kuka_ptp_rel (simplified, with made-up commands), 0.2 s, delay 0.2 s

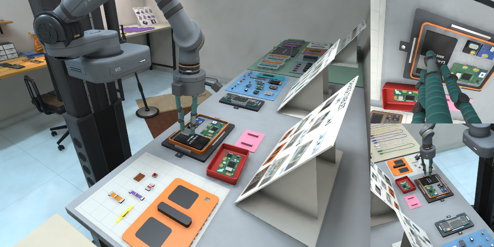R joints 80 -104 49 98 -10 39 135, 448 3 79, -1 -1 -100, -86 51 0, 33. Torso joints 863. Base. Camera 800 -539 488, -48 71 -52, 83 55 -2

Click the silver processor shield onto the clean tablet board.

PTP_REL {A1 -8.01, A2 3.25, A3 4.00, A4 -6.37, A5 -0.93, A6 2.99, A7 3.71}
GRIP(0.0)
SET_torso({t1 -1.6})
